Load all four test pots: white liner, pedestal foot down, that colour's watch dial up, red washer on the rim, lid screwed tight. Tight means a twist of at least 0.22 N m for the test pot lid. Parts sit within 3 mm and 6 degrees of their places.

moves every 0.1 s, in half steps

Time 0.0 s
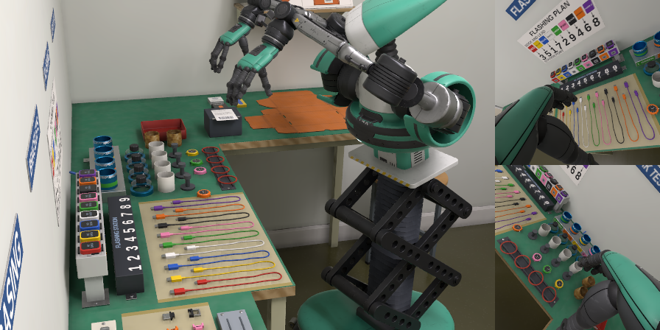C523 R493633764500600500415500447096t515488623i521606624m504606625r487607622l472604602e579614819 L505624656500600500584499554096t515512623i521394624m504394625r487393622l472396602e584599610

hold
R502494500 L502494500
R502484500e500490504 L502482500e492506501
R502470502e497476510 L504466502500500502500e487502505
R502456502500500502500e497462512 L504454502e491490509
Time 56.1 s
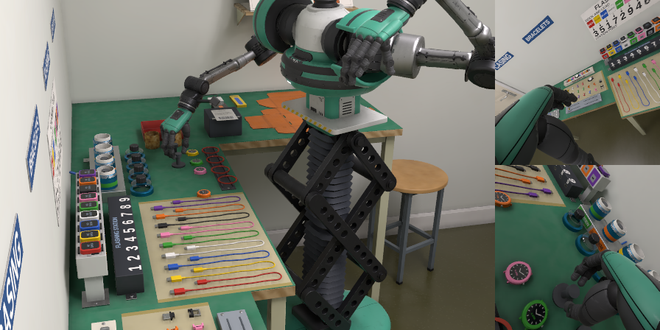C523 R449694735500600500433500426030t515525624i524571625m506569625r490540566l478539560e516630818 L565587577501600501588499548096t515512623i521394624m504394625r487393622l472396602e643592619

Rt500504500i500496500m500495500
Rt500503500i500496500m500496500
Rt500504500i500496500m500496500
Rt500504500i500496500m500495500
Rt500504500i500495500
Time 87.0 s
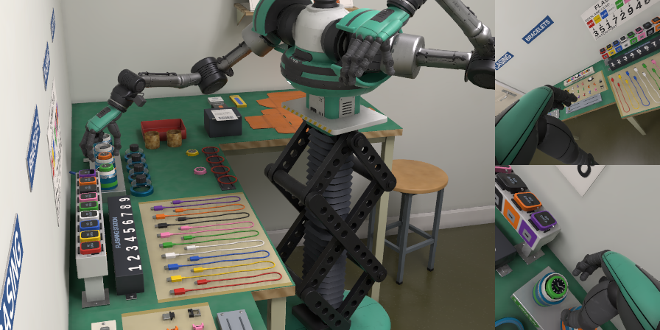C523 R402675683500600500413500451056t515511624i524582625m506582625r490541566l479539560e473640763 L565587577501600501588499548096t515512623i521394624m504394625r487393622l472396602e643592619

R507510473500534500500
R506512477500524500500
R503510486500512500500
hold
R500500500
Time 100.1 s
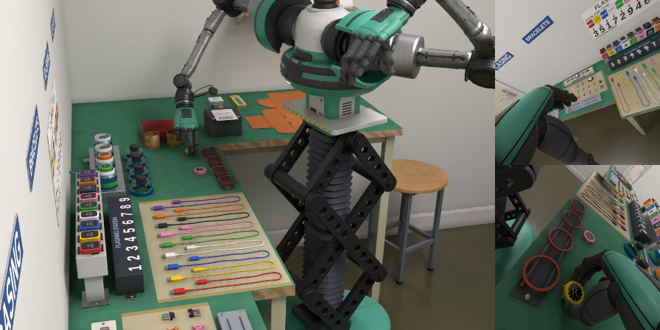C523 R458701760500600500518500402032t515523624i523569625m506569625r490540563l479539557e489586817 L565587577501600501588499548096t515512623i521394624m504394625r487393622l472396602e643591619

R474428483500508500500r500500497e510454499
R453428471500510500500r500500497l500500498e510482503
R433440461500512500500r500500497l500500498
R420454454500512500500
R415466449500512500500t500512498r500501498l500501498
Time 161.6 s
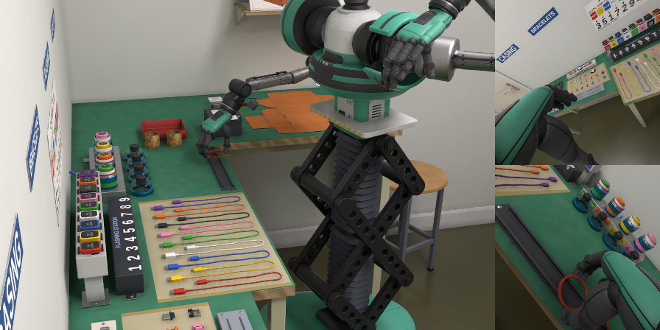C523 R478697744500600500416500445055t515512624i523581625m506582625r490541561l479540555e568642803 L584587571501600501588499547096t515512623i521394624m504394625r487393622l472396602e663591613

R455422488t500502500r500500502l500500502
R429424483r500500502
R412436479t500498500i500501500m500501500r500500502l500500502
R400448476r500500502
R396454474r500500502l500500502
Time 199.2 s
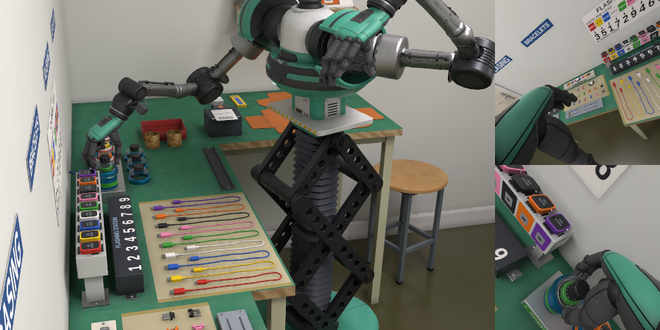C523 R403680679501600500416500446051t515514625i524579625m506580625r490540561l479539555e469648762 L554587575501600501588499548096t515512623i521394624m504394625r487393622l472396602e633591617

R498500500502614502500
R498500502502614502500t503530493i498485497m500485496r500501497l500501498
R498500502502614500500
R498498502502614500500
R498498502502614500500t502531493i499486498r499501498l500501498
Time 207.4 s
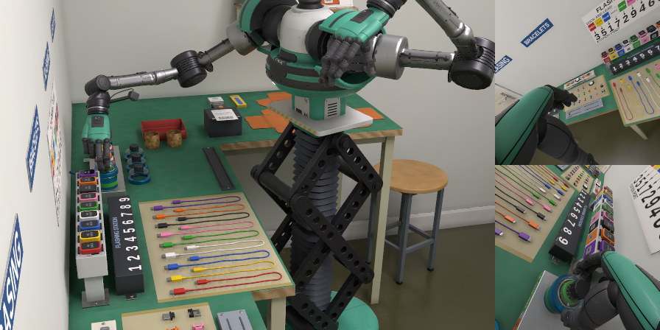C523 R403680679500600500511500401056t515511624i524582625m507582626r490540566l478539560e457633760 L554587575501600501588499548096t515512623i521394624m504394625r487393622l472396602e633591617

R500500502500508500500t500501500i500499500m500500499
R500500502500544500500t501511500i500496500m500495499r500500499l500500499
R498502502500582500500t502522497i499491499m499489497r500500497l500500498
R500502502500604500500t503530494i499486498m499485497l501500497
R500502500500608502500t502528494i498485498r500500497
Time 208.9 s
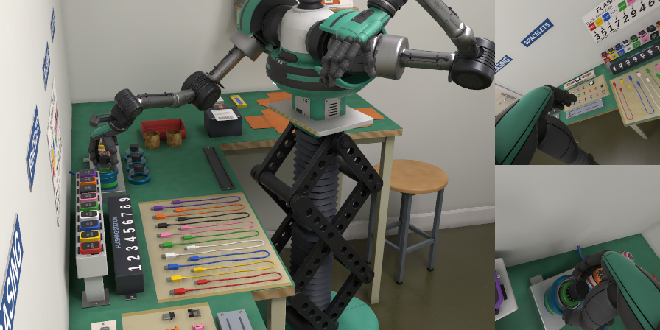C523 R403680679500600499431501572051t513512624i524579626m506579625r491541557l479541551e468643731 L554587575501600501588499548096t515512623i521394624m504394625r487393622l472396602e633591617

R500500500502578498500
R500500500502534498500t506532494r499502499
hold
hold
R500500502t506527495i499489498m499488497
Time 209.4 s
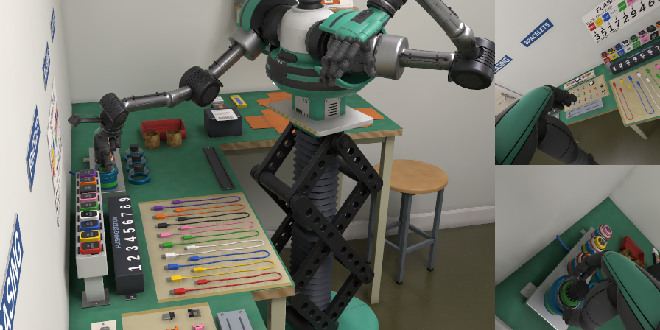C523 R403680679499600499460500591051t513513624i523579626m506579626r490543556l478541551e468636721 L554587575501600501588499548096t515512623i521394624m504394625r487393622l472396602e633591617

Rt502511499i500495500m500495499
Rt499500500i500501500m500501500
R498500500500492498500t498499500
R498500500500456498500t499499500i500502500m500502500e498526544
R500500500500414498500t499499500i500502500m500502500
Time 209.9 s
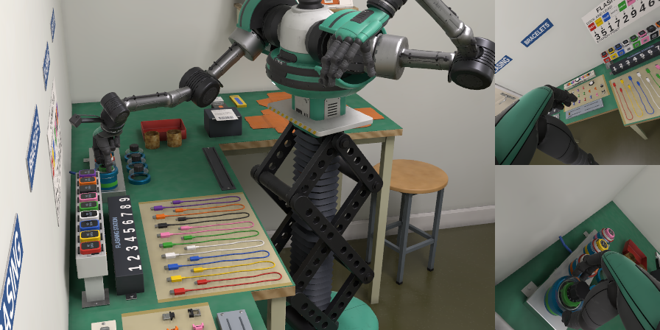C523 R402680679500600499449500586056t513510624i524581626m506581626r490543556l478541551e468638724 L554587574501600501588499548096t515512623i521394624m504394625r487393622l472396602e633591617

R504502500502392498500t500496500i500504500m500504500r500499500l500500501
R504502500500386500500t501498500i500503500m500503500r500500503l501498503e496536618
R504500500500386498500t502500500r500499504l501498505
R504500500500386498500r501497505l500499503
R502500500498386498500t501502500r500498506l500499505
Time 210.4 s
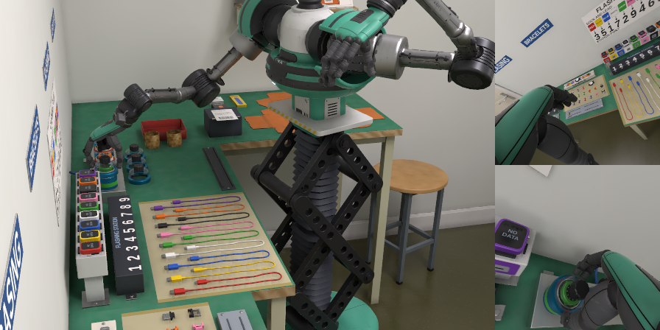C523 R403680679500600501400500505061t514508624i524584626m506584626r490541560l478539555e467646752 L554587575501600501588499548096t515512623i521394624m504394625r487393622l472396602e633591617

R500500502498386498500e487478595
R500498502498386498500r500501503l501500504
R498498502498386498500r500500502
R498498502496388498500
R496498502496390498500
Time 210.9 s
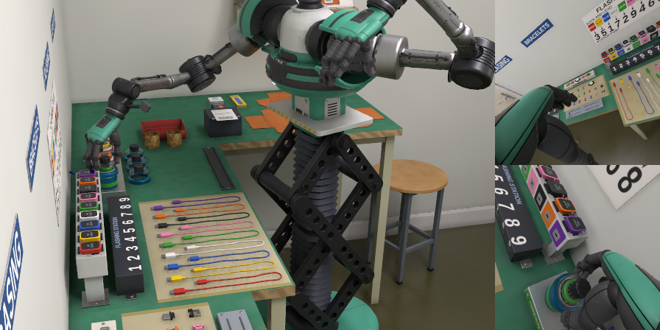C523 R404680679500600501443501418060t515509624i524585626m506585626r490540565l479539559e462639769 L554587575501600501588499548096t515512623i521394624m504394625r487393622l472396602e633591617

R496498500498392498500i500499500
R498496498498396500500m500499500
R500494498496426500500
R500496500496466498500
hold
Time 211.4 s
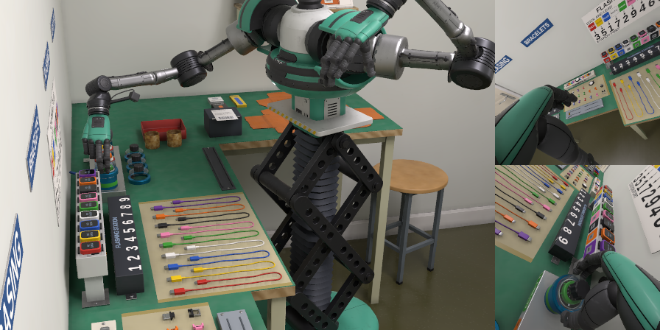C523 R404680679500600500510500401060t515509624i524584626m506584626r490540566l479539560e457633761 L554587575501600501588499548096t515512623i521394624m504394625r487393622l472396602e633591617

hold
Rt500501500i500499500m500498500
Rt500505500i500496500m500495500
Rm500495500
R498500500500508500500t500505500i500501500m500500499
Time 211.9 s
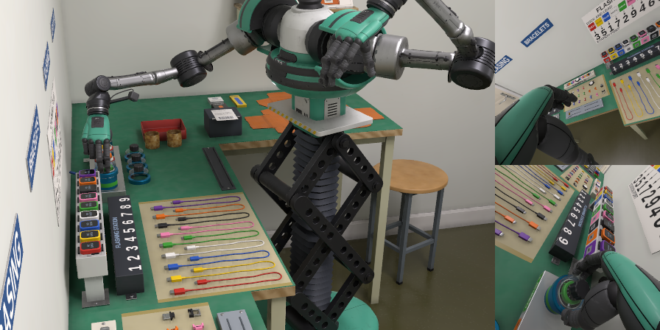C523 R403680679500600500511500401055t515512625i524582626m506582626r490540566l479539560e457633761 L554587575501600501588499548096t515512623i521394624m504394625r487393622l472396602e633591617

R498500502502544500500i500498500m500497499
R498500502502582502500t501515498i499493499m500492498r500501498l500500498
R502502498500602502500t503525495i499487498m500486497r500500497e534534542
R502500498498608502500t503528494i499485498m500485497l501500497e537542516
R500500498498610500500t503529494i499484498m500484497r500500497
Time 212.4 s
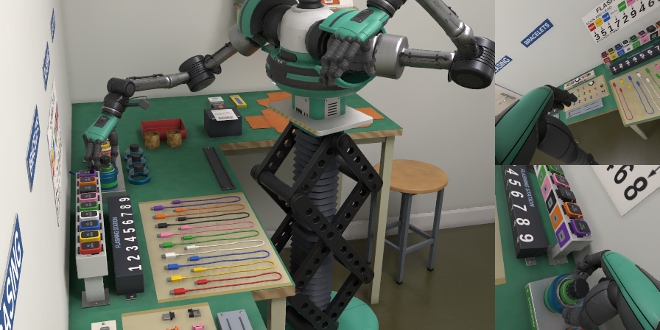C523 R403680679500600500447500415051t514515624i524581625m506580625r490540563l479539557e463639768 L554587575501600501588499548096t515512623i521394624m504394625r487393622l472396602e633591617

R500500496500612500500r500500497l501501498
R498500496500614500500l500500498
R498500498502614502500r500500497l500500498
R498500498502614502500
R498500498502614502500t504531493i498487498r500501497l500501498
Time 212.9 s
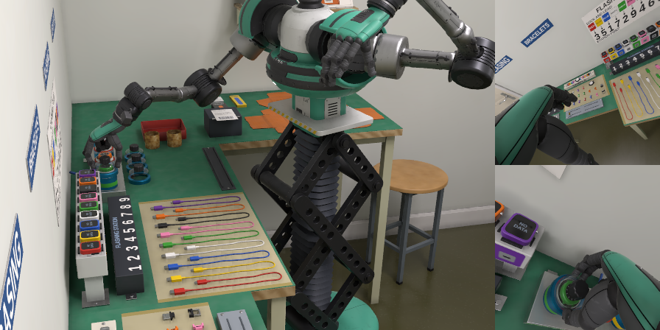C523 R403680679500600499400500509051t514513624i524579625m506579625r490540559l479540554e468647754 L554587575501600501588499548096t515512623i521394624m504394625r487393622l472396602e633591617

R498500498502616500500e501488390
R498498498502616500500
R498498500502614500500t505531493r500501499l500501498
R498498500502610500500
R498498500502578500500
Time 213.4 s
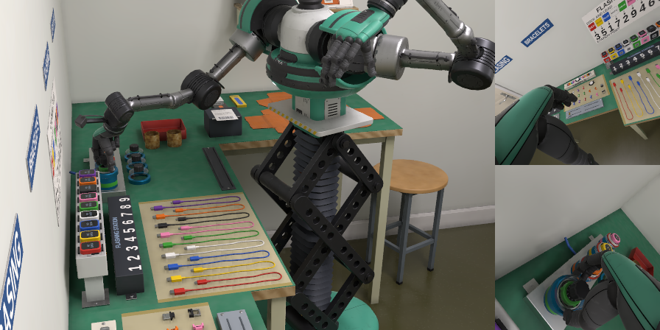C523 R403681679500600499446501584051t512513624i523579625m506578625r490541557l478541551e469640725 L554587575501600501588499548096t515512623i521394624m504394625r487393622l472396602e633591617

Rt508531493r499501499
R498498500502508500500
hold
hold
Rt505527495i499489498m500489497
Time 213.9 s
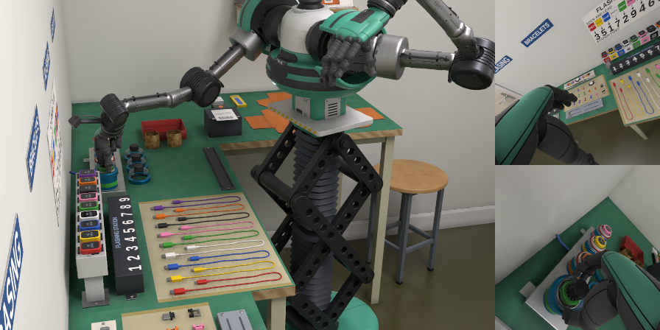C523 R403681679500600500460500592051t514513624i523579625m506579626r490542556l478541551e469637721 L554587575501600501588499548096t515512623i521394624m504394625r487393622l472396602e633591617

Rt502511499i500495500m500495499
Rt500499500i500501500m500501500
R496498500500492500500t500499500
R496498500500454498500t500499500i500502500m500502500e495526548
R500500500500414498500t501499500i500502500m500502500
R504502500500392498500t501497500i500504500m500504500
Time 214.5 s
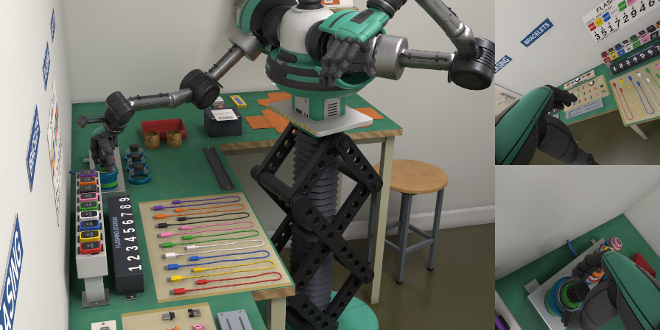C523 R402680679499600500435500576057t514509624i524582625m506581626r490542556l478541551e468641730 L554587574501600501588499548096t515512623i521394624m504394625r487393622l472396602e632591617

R506502503500386498500t500497500i500502500
R504500502500384498500e494518618
R504502500500384498500t501500500r500500503l500500502
R502500498500386498500t501502500r500499504l500499503
R502502500500386498500r501497504l501497504
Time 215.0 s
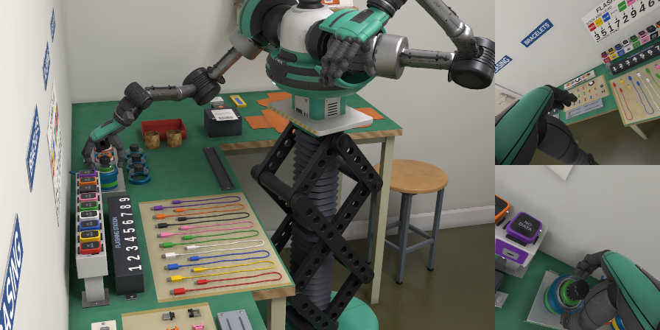C523 R403680679500600501401500485062t515507624i524584625m506585626r490542559l478541553e467646757 L554587575501600501588499548096t515512623i521394624m504394625r487393622l472396602e633591617

R500500502498386498500t500502500m500499500r500499505l501498505
R500498502498386498500r500500504l500500503
R498496502498388498500t500501500r500501503l500500503
R498498502496390498500r500500502
R498498500496392498500r500500502
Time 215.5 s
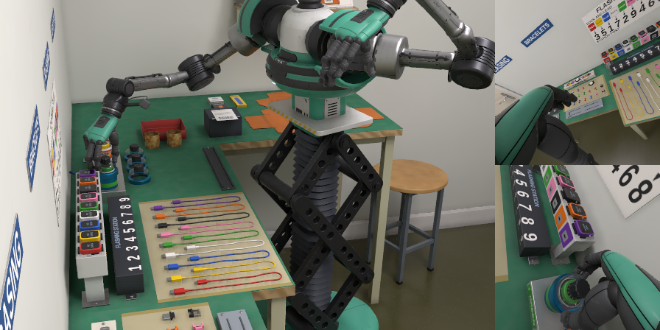C523 R404681679500600502459501409060t515509624i524584625m506584626r490541564l478539558e462638768 L554587575501600501588499548096t515512623i521394624m504394625r487393622l472396602e633591617

R498498500496394500500l501500501
R500496498496424500500r500500501
R500496498498466500500
hold
hold
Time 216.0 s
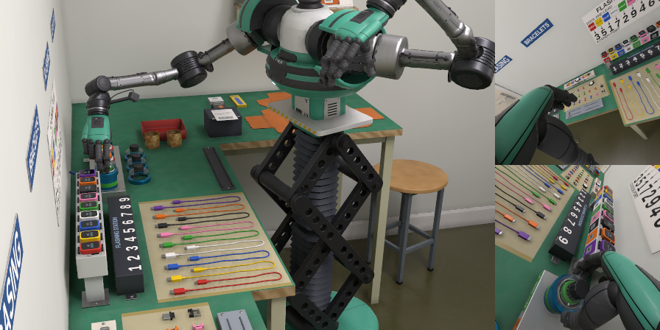C523 R403680679500600500511500401060t515509624i523584625m506584626r490541566l479539559e457634760 L554587575501600501588499548096t515512623i521394624m504394625r487393622l472396602e633591617

Rt500502500i500499500m500498500
Rt500505500i500495500m500495500
R500500500t500505500m500495500
R500500500500508498500t500505500i501500500m500499500
R500500502500542500500t500506500i500498500m500497499
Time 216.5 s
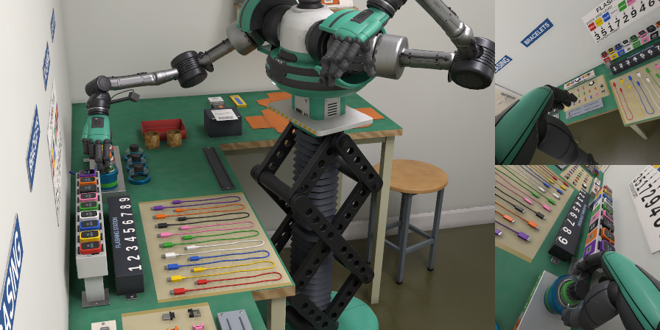C523 R403680679500600500509500400055t515512624i524581626m506581626r490541566l479539559e457634760 L554587575501600501588499548096t515512623i521394624m504394625r487393622l472396602e633591617

R498502502500582500500t501517498i499493499m500492498r500500498l500500498
R500502502500604500500t503527495i498486498m500486496r500500497
R500500500500608500500t503529494i498485498m500485496l501500497
R500500498500610502500t503529494i499484498m500484496r500500497
R498500498500612502500r500500497l501501498
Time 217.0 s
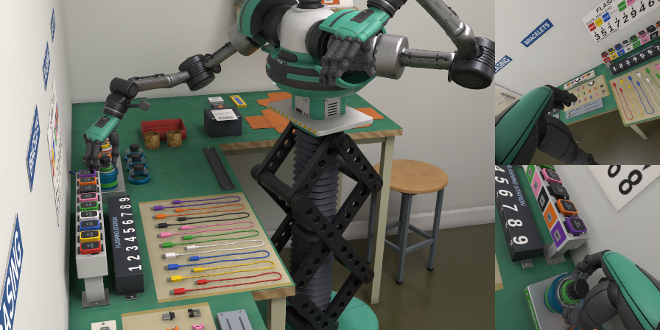C523 R403680679500600500431500427051t514514624i524581625m506580625r490541562l479539556e463640769 L554587575501600501588499548096t515512623i521394624m504394625r487393622l472396602e633591617

R498500498500614502500l500500498
R498500498500614500500i498485498r500500497l500500498
R498500498500614500500
R498500500502614500500t504530493i498486498m500486497r500501497l500501498e504506396
R498500500502616500500
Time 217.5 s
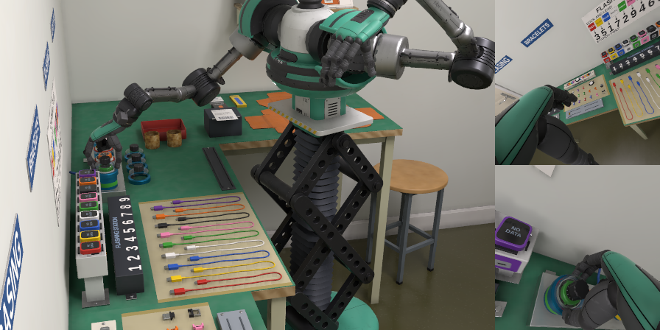C523 R403681679501600499402501519051t514513624i524579625m506579625r490541559l479540553e467646750 L554587575501600501588499548096t515512623i521394624m504394625r487393622l472396602e633591617

R498500500504616500500
R498498500504614500500t505531493m500487497r500501498l500501499
R498498500502610500500
R498498500502578500500
R500498500502536500500
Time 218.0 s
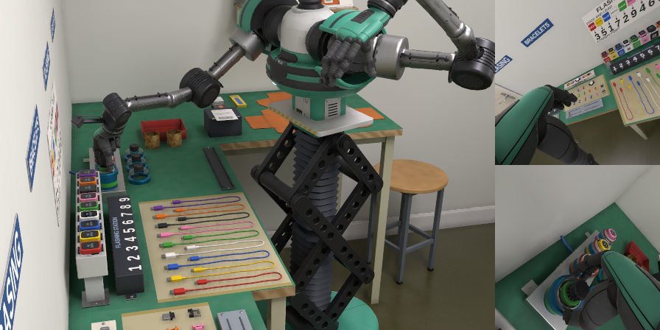C523 R403681679500600499456500590051t513513624i524579625m506579625r490542556l478541551e468637722 L554587574501600501588499548096t515512623i521394624m504394625r487393622l472396602e633591617

hold
Rt507531493r499501500l500501499
Rt506527495i499489498m500489497
Rt502511499i499495500m500495499r500501500l501500500
Rt499500500i500501500m500501500r501499500l500499501
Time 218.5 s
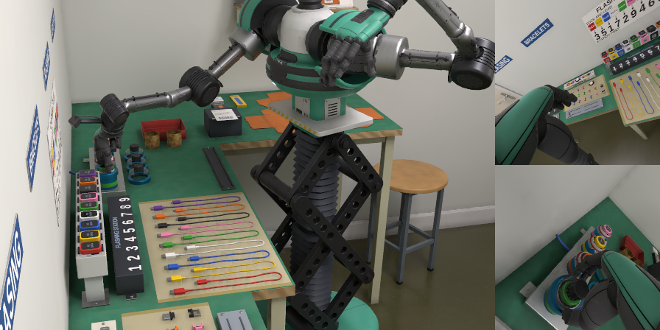C523 R403681679499600500460500592051t514513624i524579625m506579626r490543556l478542551e468636721 L554587575501600501588499548096t515512623i521394624m504394625r487393622l472396602e633591617

Rt499499500m500501500
R498500500500496498500t500499500i500502500m500502500
R498500500500462498500t500499500i500502500m500502500
R500500500500420498500t501496500i500504500m500504500e498546582
R504500502500394498500t501498500i500502500r500498503l501498502
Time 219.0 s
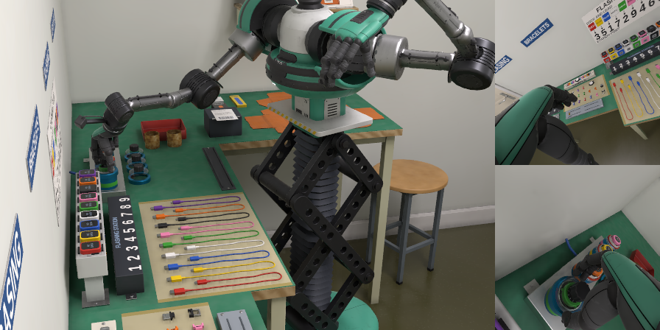C523 R402681679500600500437500578059t513509624i524582626m506582626r491542556l478541552e468641729 L554587574501600501588499548096t515512623i521394624m504394625r487393622l472396602e632591617

R504502502500388498500t502500500r499499506l501498506
R504502500500386500500r499499505l501499505e493520616
R502500498500386500500t501502500
R502500500498386498500r500500502l500500502
R500500502498386498500r500500502
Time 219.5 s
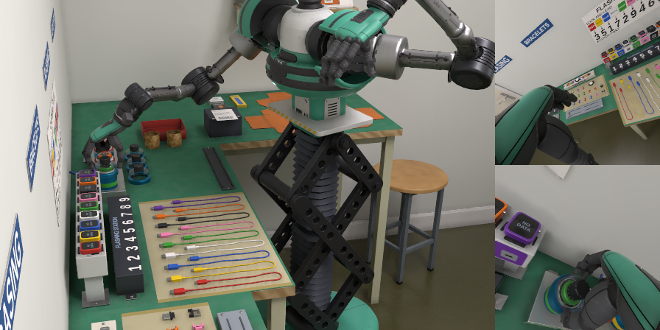C523 R403681679500600501401500488060t515509624i524584626m506584626r490540562l479539557e466645757 L554587575501600501588499548096t515512623i521394624m504394625r487393622l472396602e633591617

R500498502498388498500r500500502l500500502
R498498502498388498500r500500502
R498498502498388498500r500500502
R498498502496390498500r500500502
R496496500496392498500
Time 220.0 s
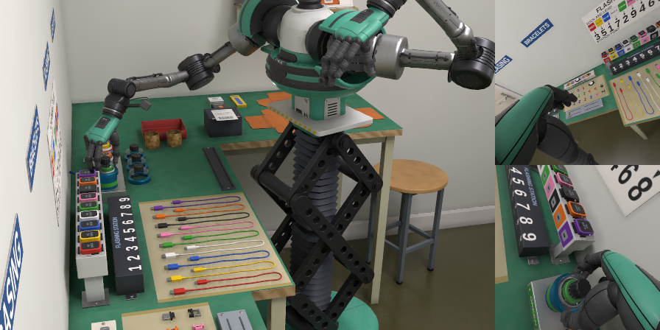C523 R404681679500600502456501410060t515509624i524584626m506585626r490540565l478539559e461637769 L554587575501600501588499548096t515512623i521394624m504394625r487393622l472396602e633591617

R496496500496394498500m501499500
R498496498496418498500
R500496498498460500500
hold
R500498502500500500500
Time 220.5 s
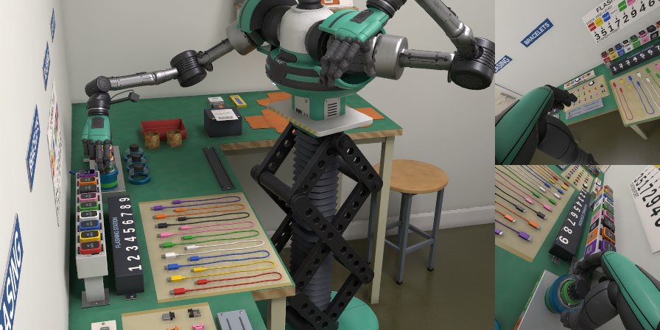C523 R403681679500600500511500401060t515509624i524584626m507584626r490540566l478539559e457633761 L554587575501600501588499548096t515512623i521394624m504394625r487393622l472396602e633591617

hold
Rt500501500m499499500
Rt500505500i500496500m499495500
hold
Rt500505500i500500499m500498500
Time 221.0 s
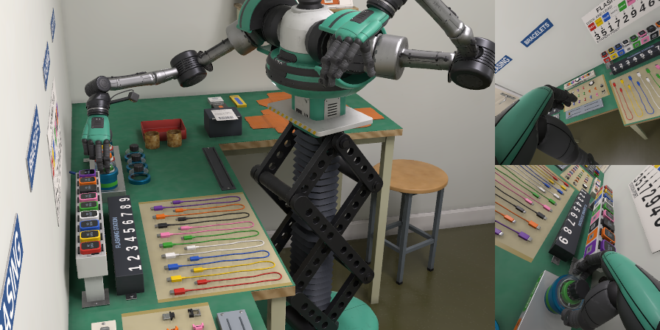C523 R403681679500600500511500401055t515512624i524582626m506582626r490540566l478539559e457633761 L554587575501600501588499548096t515512623i521394624m504394625r487393622l472396602e633591617

Rt500505500i500498500m500497499
R500500502500526500500t501516498i499492499m500492498r500500498l501500498
R498502500500568500500t502526495i499486499m500486496r500500497
R500502500500598500500t502528494i499485498m500485496l501501497e530528547
R500500500500606502500t502529493i499484498m500484496r500500497e533536529
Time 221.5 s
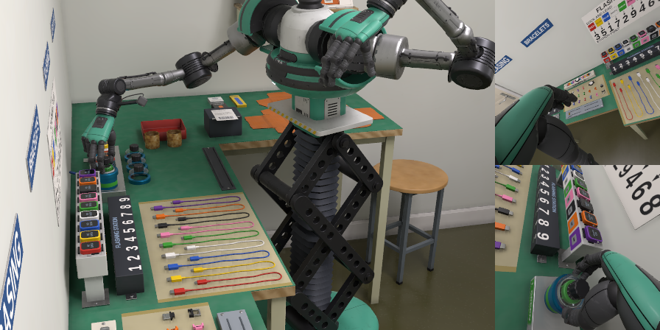C523 R403681679500600500462500407051t515515624i524581625m506581625r490540563l479540557e460636767 L554587575501600501588499548096t515512623i521394624m504394625r487393622l472396602e633591617

R498500498500608502500t502529494r500500497l501500498
R498500498500612500500r500500497l500500498
R498500498500614500500m499485497r500500497l500500498
R498500498502614502500
R498500500502614502500t503530493i498486498r500501497l500501498
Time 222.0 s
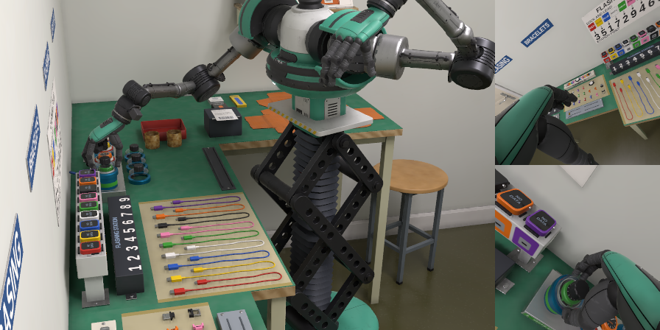C523 R403681679500600500402500481051t515514624i524580625m506579625r490540559l479540554e467645761 L554587575501600501588499548096t515512623i521394624m504394625r487393622l472396602e633591617

R496500500502616500500
R496500500502616500500
R498500500502614500500r500501498l500501498e497476389
R498500500502614500500
R498498502502614500500
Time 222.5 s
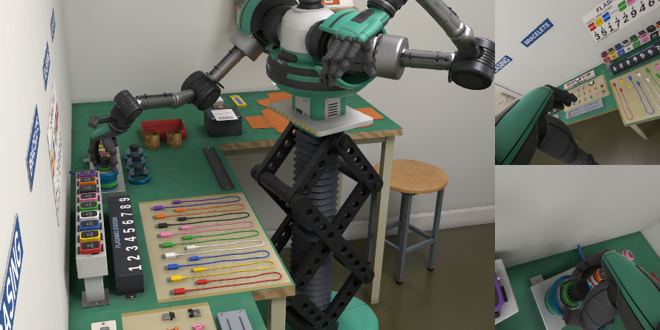C523 R403681679500600499432501573051t512513624i524579625m506579625r490542556l478542551e468643734 L554587575501600501588499548096t515512623i521394624m504394625r487393622l472396602e633591617

R500498502502594500500t505531493i499488498r499502499
R502498502504552498500
R502498502502518498500t511531493
Rt514531493
hold
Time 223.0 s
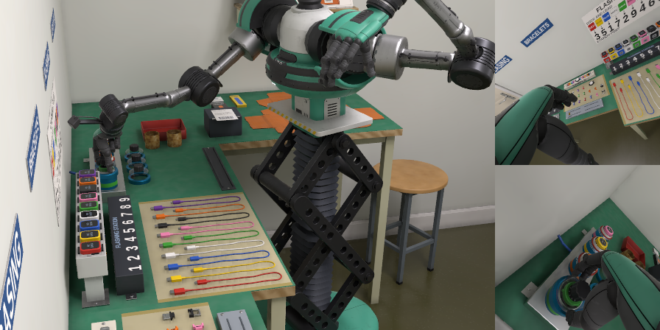C523 R403681679500600500459500591051t508513624i525578625m507580626r490543556l478542551e468636721 L554587574501600501588499548096t515512623i521394624m504394625r487393622l472396602e633591617

Rt508518498i498494499m499492498
Rt500502500i500499500m500499500
Rt499499500i500501500m500501500
Rt499499500i500501500m500502500
R502500500500486500500t500499500i500502500m500503500
R502500500500454500500t500499500i500503500m500503500
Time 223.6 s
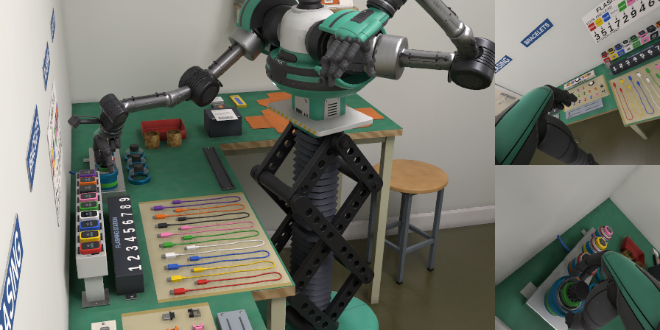C523 R403681679500600500456500590056t508510624i525580625m507582626r490543556l478542551e468637722 L554587575501600501588499548096t515512623i521394624m504394625r487393622l472396602e633591617

R502500500500428498500t503497500i499505500m500503500r500499502l500499501e499542574
R502500500500418498500t505498500i499503500m500501500r500498506l501498505
R502500500500432500500t506500500r500499504l500499504
R502502500500464500500r500497504l500500504
Rr500498504l501499504
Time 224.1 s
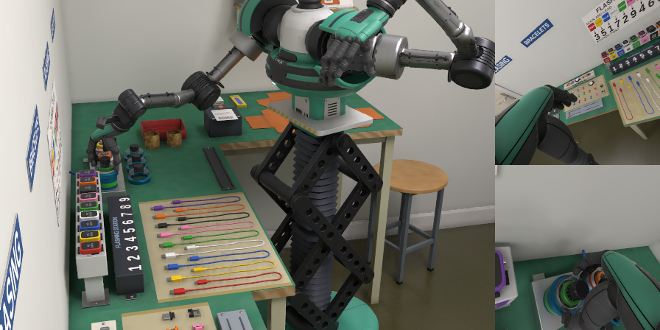C523 R403681679500600500416499554060t513509624i524584625m507584626r490541560l478540555e468645738 L554587575501600501588499548096t515512623i521394624m504394625r487393622l472396602e633591617

R500500498l501499504
Rt501501500i499500500l501499503
Rt501506500i499495500m500495499r500501503
Rt501506501m500495500r500501502
Rt501506501i500495500m500495500
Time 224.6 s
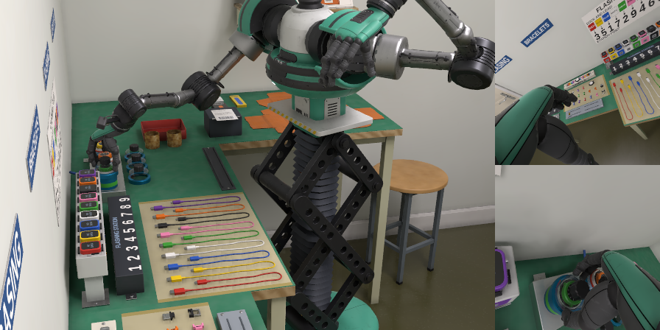C523 R403681679500600500415500553055t515512624i524581625m507581625r490540566l479539559e468645738 L554587575501600501588499548096t515512623i521394624m504394625r487393622l472396602e633591617

Rt501505500i500498500m499498500
Rt501518497i499492499m499493498r500500498l500500498
Rt502530493i499486498m499487496r500500497
R500500500500510500500t503534492i499483498m500485496l501500497
R500498502500530500500t503534492i499482498m500483496r500500497l501501497
R498498502500548500500i498482497r500500497
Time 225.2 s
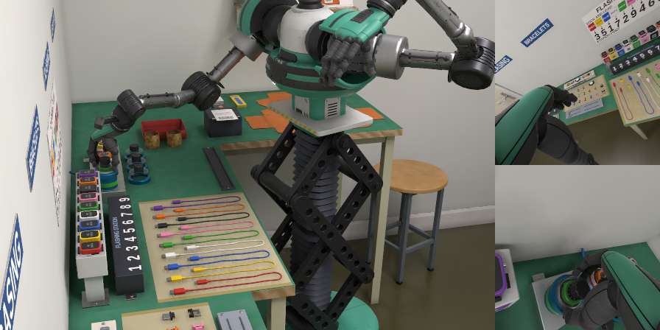C523 R403681679500600500418500557051t513514624i524580625m507580625r490540563l479539557e468644736 L554587575501600501588499548096t515512623i521394624m504394625r487393622l472396602e633591617

R500498502500554500500t506534492l501501498
R502498502500556500500t511534492r500500497l500500498
R502498504500558500500t515534491m498482495l500500498
R502498504500550500500t518534491r500501497l500500498
R502498502500530500500t520535491l500501498
